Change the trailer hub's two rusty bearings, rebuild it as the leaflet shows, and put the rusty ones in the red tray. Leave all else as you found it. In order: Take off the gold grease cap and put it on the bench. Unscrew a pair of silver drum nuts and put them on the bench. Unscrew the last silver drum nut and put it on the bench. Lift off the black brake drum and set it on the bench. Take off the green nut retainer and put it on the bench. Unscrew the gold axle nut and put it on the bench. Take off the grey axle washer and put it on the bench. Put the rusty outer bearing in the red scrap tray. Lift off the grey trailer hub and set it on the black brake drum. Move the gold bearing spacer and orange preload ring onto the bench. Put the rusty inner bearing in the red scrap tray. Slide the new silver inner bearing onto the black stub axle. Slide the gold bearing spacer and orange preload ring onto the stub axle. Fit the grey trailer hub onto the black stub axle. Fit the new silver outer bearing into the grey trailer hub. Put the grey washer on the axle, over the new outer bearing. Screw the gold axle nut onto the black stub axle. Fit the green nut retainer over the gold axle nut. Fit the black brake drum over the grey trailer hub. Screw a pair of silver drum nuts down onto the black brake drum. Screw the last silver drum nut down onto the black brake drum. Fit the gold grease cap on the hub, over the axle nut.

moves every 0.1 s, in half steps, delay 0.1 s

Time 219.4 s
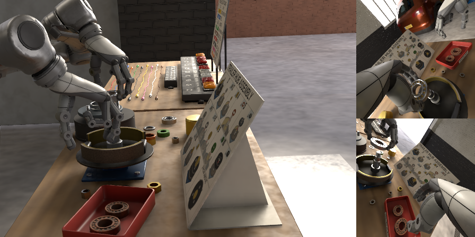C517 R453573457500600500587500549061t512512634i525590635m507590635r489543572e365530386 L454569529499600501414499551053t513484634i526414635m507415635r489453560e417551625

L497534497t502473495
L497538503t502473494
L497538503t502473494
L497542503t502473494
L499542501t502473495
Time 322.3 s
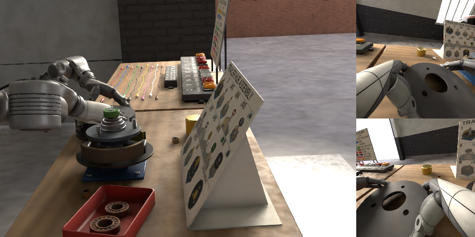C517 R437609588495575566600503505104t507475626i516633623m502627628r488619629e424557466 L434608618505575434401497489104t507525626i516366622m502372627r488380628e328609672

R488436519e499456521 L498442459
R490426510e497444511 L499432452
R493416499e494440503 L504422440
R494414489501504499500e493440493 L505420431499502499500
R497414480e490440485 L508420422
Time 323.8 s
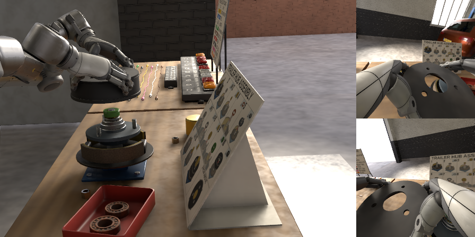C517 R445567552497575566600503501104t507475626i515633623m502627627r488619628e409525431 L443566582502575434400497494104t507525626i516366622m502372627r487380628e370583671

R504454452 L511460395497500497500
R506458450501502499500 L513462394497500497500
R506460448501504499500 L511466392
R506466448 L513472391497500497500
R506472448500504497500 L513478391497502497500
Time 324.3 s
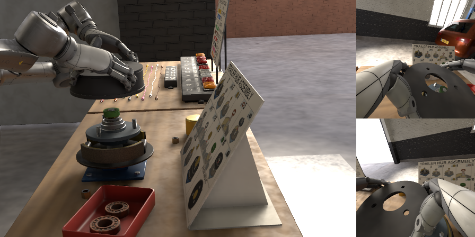C517 R449560532498574567600503499104t507475626i516633623m502627627r488619628e397521415 L448559563501575434400497495104t507525626i516366622m502372627r487380628e390577660

R506482450e470494471 L513486394
R503492456e474498475 L509496401
R501506470501502499500e487508482 L505510414
R497516486 L501520429497500497500
R493526504 L499530449
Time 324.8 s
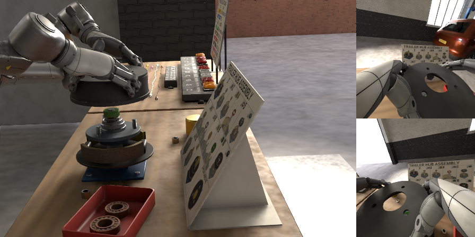C517 R453561514499574567600503497104t507475626i516634623m502627627r488619628e386521403 L453560545500575434400497496104t507525626i516366622m502372627r487380628e403576646

R491532519500502497500 L495538462
R489536526 L492540470
R488536530 L492540473
R489536531 L492538473
R489534531 L491538475
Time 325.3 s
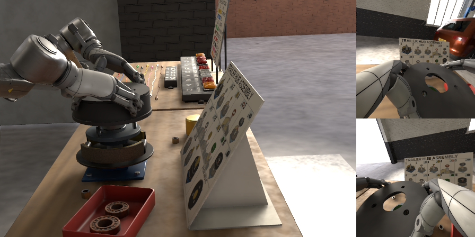C517 R454572512500575566600503497104t507475626i516634623m502627627r488619628e386528399 L453572542500575433400498497104t507525626i516366622m502372627r488380628e402584644

R488534530e530530515 L491538475
R488532530e529530513 L491536475
R488528530e530530518 L492528473
R488518530e529526519 L492522473
R488504530 L491508475
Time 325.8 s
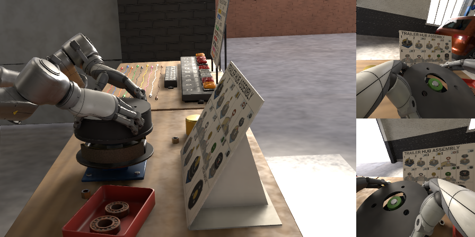C517 R454583512500575566600503497104t507475626i516634623m502627627r488619628e388536399 L454582542500575433400498497104t507525626i516366622m502372627r488380628e398592645

L491498475499498499500
hold
hold
R485490533 L489492476
R484494534 L485496478
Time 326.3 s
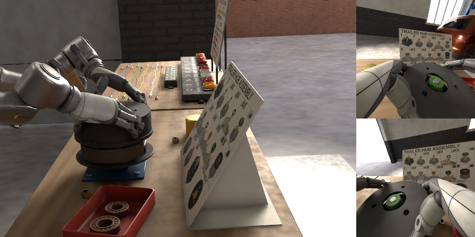C517 R454585512500575566600503497104t507475626i516633623m502627627r488619628e389538399 L453584542500575434400497497104t507525626i516366622m502372627r488380628e398594645

R484500534 L487502479
R487504531 L489508476
R488508530 L492514473
R489512529 L492516473
R489512531 L492514473
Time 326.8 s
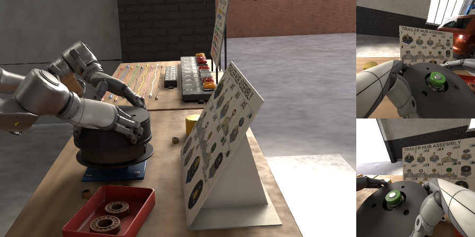C517 R453589512500575566600503497104t507475626i516634623m502627627r488619628e390541399 L452588543500575434400497497104t507525626i516366622m502372627r488380628e396596646

R489512531 L491514475
R489510531 L492516476
R489512531 L492516473
R489510531 L492514473
R488508530 L492512473
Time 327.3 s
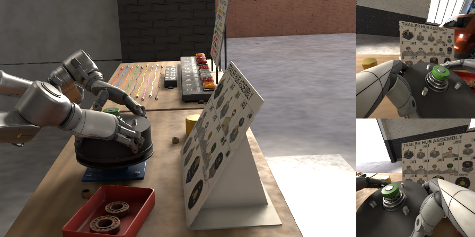C517 R453595512500575566600503497104t507475626i516634623m502627627r488619628e391546399 L452595543500575434400497497104t507525626i516366622m502372627r488380628e393600646

R488502530 L492504473
hold
hold
R493500516e512502511 L495502487
R496500502t500506503i503489506m503495502 L497502503t500494502i504510506m503506502
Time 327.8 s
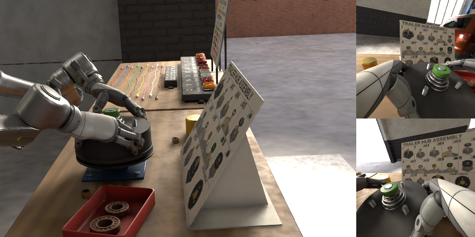C517 R453596512501575566600502497104t507475626i517634623m503628627r488620628e391548398 L452596543501575434400498497104t507524626i517366622m503371627r488380628e392602646

R497498489t500502501i501496502m500498501r500499500 L499500516t500498501i501503502m500502501r500501500
R498492473t500499499i498501499m498501499r500501499 L501494528t500501499i497499499m498499499r500498499
R498472468t500498499r500502499 L500472535t500503499i497497497
R498448468t499495498i500504497m500504497r500505497 L499448533t499506498i501496497m500495497r500494497
R498432479t499492497i504503497m502505496r500510493 L501432523t499508497i504499498m502496496r500491493
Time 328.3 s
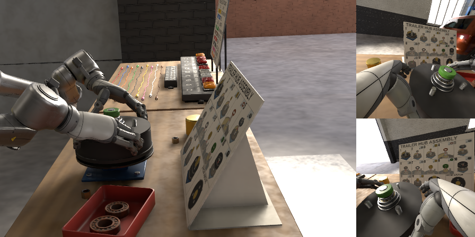C517 R453593507501574567600502496104t507476626i517634623m503628627r488620628e387545395 L453593549501574433400498496104t507524626i517366622m503371626r488379627e389600650

R498428487t499496498i506499498m503503496r500511492e480438501 L499428513i506502500m503498497r500490492
R498436496t500497499i505498500 L499434507t500502499i505503501
R499448499i503497501 L499448504
R499470499m501500500 L499470501m501500500
R500486500i501498501 Li501501501
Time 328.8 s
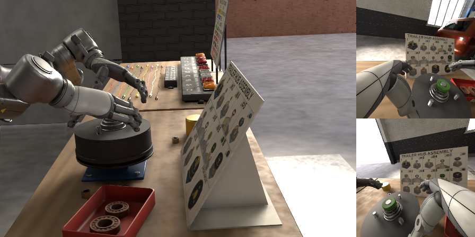C517 R453578504501574567600502496104t507474626i524632621m506632622r488632619e381533395 L453578551501574433400498496104t506530624i524368622m506369623r488368619e393589652

hold
hold
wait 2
R496498502
hold
R497498503
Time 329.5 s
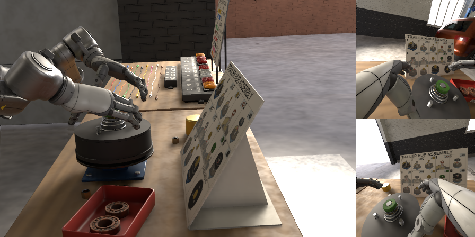C517 R453578504501574567600502496104t507473626i524631622m506632623r488632619e381532395 L453577551501574433400498496104t506530624i525369623m506369623r488368619e394588652

hold
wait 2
Rt500497498i500499501m500498501
Rt500501501i497495505m499484502r500491503
Rt501509504i494489509m498442495r499456505
Rt502516507i493484510m499426474r500421480
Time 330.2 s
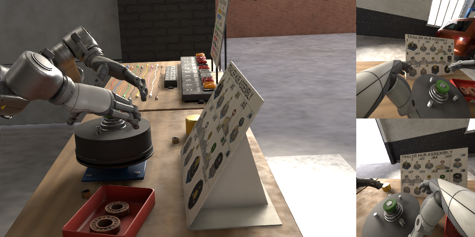C517 R453578505501574567600502496104t507475627i523629625m506621624r488626621e381532395 L453577551501574433400498496104t506530624i525369623m506369623r488368619e394588652

Rt502512505i495485508m501438460r501426456
Rr506458450
Rr504489471
Rm501498493r500498492
Rm501499494r500500496
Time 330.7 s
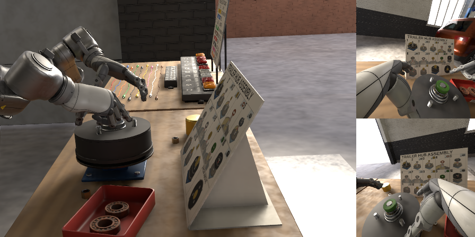C517 R453578505501574567600502496073t509489633i517610635m506548586r490544575e381532395 L453577551501574433400498496104t506530624i525369623m506369623r488368619e394588652

Li500501501m500501500
Lt500495503i497505505m499516503r500510504
Lt501488506i494512508m498558495r499543505
Lt502483508i493516510m499574474r500579480
Lt502485506i495515507m501562459r501574456
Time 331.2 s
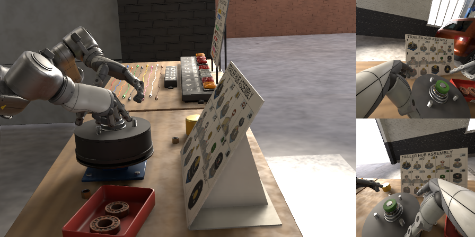C517 R453577505501574567600502496073t509490633i517610635m507547580r490544572e381532395 L453577551501574433400498496104t507523628i520376629m505407624r487396625e394588652

Lt501490504i497509504r506542450
Lr504511471
Lm501502493r500502492
Lm501501494r500500496
R494500494497494497500t501506501i500497501 L507500507503502500500t501496501i500507501r499500497
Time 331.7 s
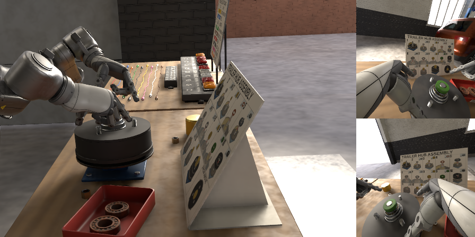C517 R453578505501574567600502496073t509490633i517610635m507547580r490544572e381532395 L453577551501574433400498496074t509510633i516388634m506452583r490457575e394588652

R488502486488480492500t501509501i499494501 L526504516508506497500t501493501i500511501
R482504478477464486500t502511500i500491500 L550512526520516494500t502490501i500511501
R480504475468450481500t502510500i500490500 L572524532535528489500t502490500i500510500
R478506474463442478500t502510500i500491499 L584536536546536486500t502491500i500510500
R477506475458438477500t502510500i500491499 L587546539551538485500t502491500i500511500
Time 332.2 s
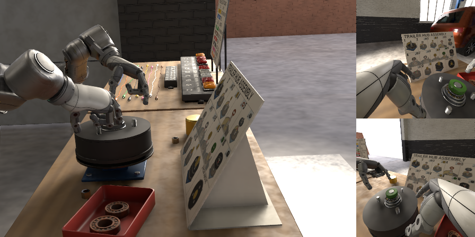C517 R449579500493585552597493525053t511503634i517599636m507547580r490544572e378527394 L464582557496585448401502511054t511498634i516403636m507453580r489456572e395584652

R475506474457436476500t502511500i500490500 L586552537551538485500t502490500i500510500
R474506475457434476500t502511500i500490500 L583554537552538483500t502490500i500511500
R473506477460438476500t502511500i500489500 L577552535548534485500t502491500i500511500
R475506479464444480500t502509500i500489500 L566546529539528488500t502491500i500511500
R477506481471456484500t501508500i500490500e504488510 L552536524528520491500t501492500i500505500
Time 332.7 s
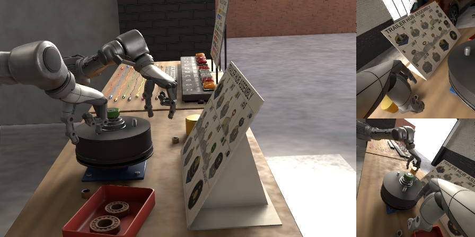C517 R444582492493598518571492570032t513518634i516584635m507547580r490544572e375517397 L484595567496599485409503542033t513485634i516418636m507453580r489456572e404575645

R480506484478468488500t501506500i500496500e503492506 L537526519517512494500t501492500i500504500
R484504485486480492500t499497500 L523516514508504494500t499500500
Rt500502499i501493499m500500499r500500499 L510506507t500498499i501508498r500500499
Rt500499500i500499500m499500500 L501502501501500499500t500499500i500501500
Rt501504500i500499500 Lt501495500
